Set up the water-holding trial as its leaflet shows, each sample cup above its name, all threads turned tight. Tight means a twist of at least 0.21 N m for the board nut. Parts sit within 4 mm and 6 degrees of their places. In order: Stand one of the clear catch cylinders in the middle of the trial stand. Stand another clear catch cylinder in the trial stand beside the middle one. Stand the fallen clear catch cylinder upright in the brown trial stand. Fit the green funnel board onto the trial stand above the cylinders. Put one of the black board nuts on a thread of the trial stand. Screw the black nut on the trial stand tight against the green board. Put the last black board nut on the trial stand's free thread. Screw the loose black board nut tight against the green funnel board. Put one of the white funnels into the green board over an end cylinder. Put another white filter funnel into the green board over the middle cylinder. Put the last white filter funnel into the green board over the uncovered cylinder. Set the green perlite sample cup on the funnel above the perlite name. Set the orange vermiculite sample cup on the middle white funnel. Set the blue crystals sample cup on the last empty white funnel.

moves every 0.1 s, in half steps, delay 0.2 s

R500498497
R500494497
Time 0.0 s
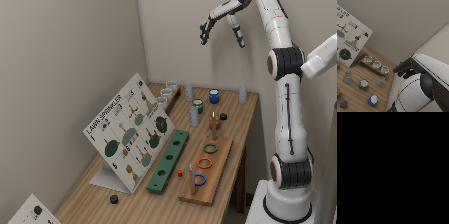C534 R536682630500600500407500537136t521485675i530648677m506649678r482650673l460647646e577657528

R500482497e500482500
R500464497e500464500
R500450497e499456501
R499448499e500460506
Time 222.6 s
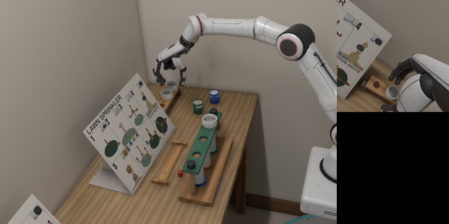C534 R478722624502600499406502534067t521522677i534611678m509611678r486557594l470555584e588651552

R481536543503504503500
R490516521
hold
hold
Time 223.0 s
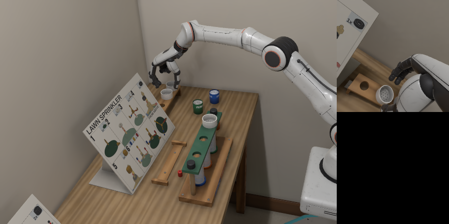C534 R471734638501600499407502537067t521522677i534611678m509611678r486557594l470555584e580667562

hold
hold
hold
R499518499
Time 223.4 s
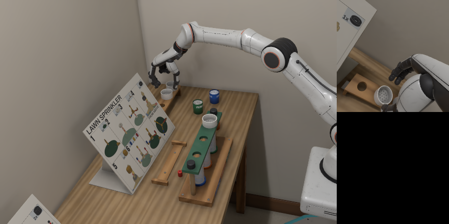C534 R471734638500600500407501537067t521522677i534611678m509611678r486557594l470555584e580666562

R497540497
R499552499
R501542499501502501500
R503522497
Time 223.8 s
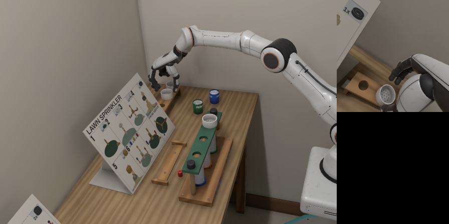C534 R470739638501600500407501537067t521522677i534611678m509611678r486557594l470555584e580667562

hold
R501498499
hold
Rt500503500i500497500m500497500
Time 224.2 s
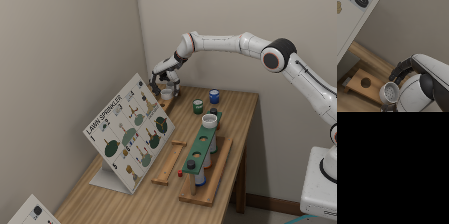C534 R470744638500600500408500538067t521522677i534611678m509611678r486557594l470555584e580667562

Rt500505500i500495500m500495500
Rt500505500i500495500m500495500
Rt500504500i500495500m500495500
Rt500504500i500495500m500495500
Rt500504500i500495500m500495500
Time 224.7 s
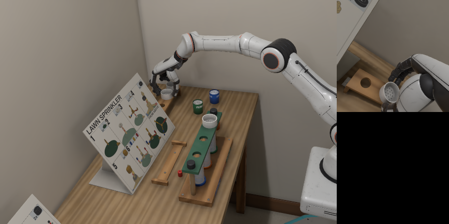C534 R470744638500600500408500538057t522527677i534606678m509606678r486557594l470555584e580667562

Rt500504500i500495500m500495500
Rt500501500i500499500m501500500
Rt500507499i499498499m500498499r500500498l500500499
Rt501513498i499495499m500496498r500500496l501500496
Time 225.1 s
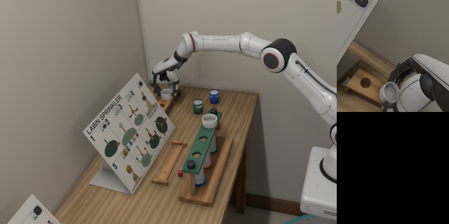C534 R470744638500600500408500538051t522529677i534601678m509601678r486557594l470555584e580667562

R501494499t501516497i499493499m500493498r500500496
R501478499t501514497r500500496l501501496
R501460499t501515497i499491498m500492498r500500496l501501496
R501450499r500501496
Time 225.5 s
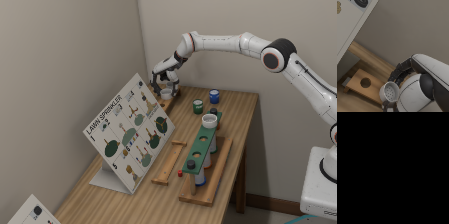C534 R470742638500600500408500538049t522531676i534601678m509602678r486557589l470556580e580667562

R501450499r500501496l500501497
R503450494r500501496l500501497
R506452486
R512448463r500501497l500501497
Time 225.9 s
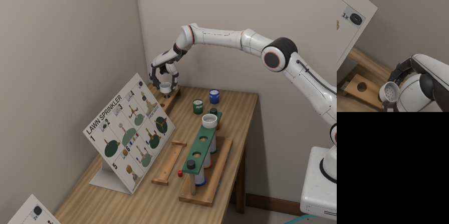C534 R470734638500600500408500538048t521531676i534600678m509601678r486557585l470557576e580666561

R520444440
R523436425r499502498l500501499
R527434418
R529438417
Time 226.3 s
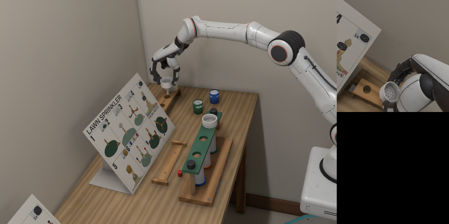C534 R473722629499600500408499538048t521531676i534600678m509601678r486558581l469558573e584657556

R529442414r500502499l500501499
R529450411
R532456406
R533464402
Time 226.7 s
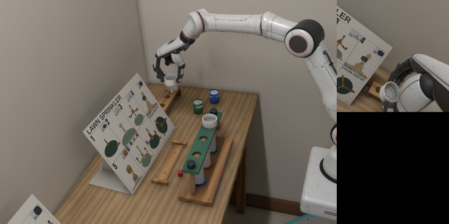C534 R480708609499600501408499539048t521531676i534600678m509601678r486561580l469560572e597640539

R532474400
R533486399
R535492397497498497500
R535496397
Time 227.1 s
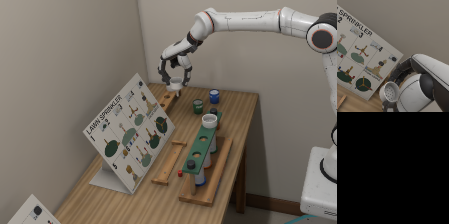C534 R487703588499600501408498539048t521531676i534600678m509601678r486561580l469560572e610632527

R533498399
R533500396
R533498396
R533498399
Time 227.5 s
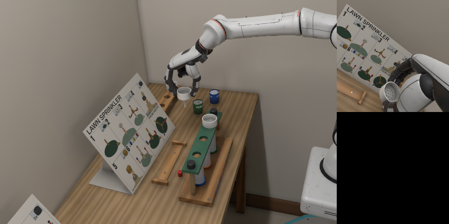C534 R494703568499600501408499538048t521531676i534600678m509601678r486561580l469560572e620629519

R535498397
R533500399
R532504397
R530510407
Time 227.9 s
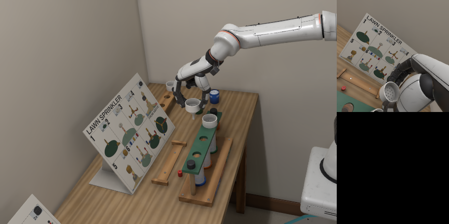C534 R502703547499600501408499538048t521531676i534600678m509601678r486561580l469560572e633628513

R527518421
R517532451
R506542480
R500546497
